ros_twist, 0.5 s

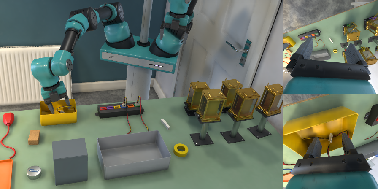R 843 -190 63, -2 31 -95, -47 84 28, 60. L 540 217 333, 0 0 -100, 0 100 0, 94. Camera 1830 286 895, -82 -11 -57, -20 97 10

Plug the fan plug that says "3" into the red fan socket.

right_twist: {linear: {x: -0.001, y: -0.011, z: 0.089}, angular: {x: -0.54, y: -0.02, z: -0.04}}
right_gripper: {position: 0.060}
left_twist: {linear: {x: 0.000, y: 0.000, z: 0.000}, angular: {x: 0.00, y: 0.00, z: 0.00}}
left_gripper: {position: 0.094}
